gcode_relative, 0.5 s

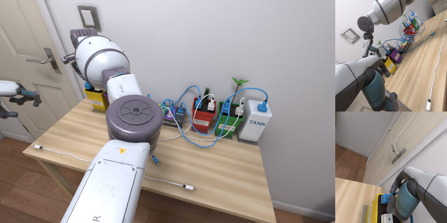R 933 271 183, 14 0 -99, 43 90 7, 0, tips 23 43 133, 27 71 136, 9 56 78. L 676 364 171, 25 0 -97, -78 59 -20, 35, tips 23 -20 140, 23 -96 141, 9 -54 92. Base. Camera 357 -289 578, 74 18 -65, 25 -97 2

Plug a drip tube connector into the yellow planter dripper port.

T1 G91 G1 X0.9 Y-0.3 Z-13.2
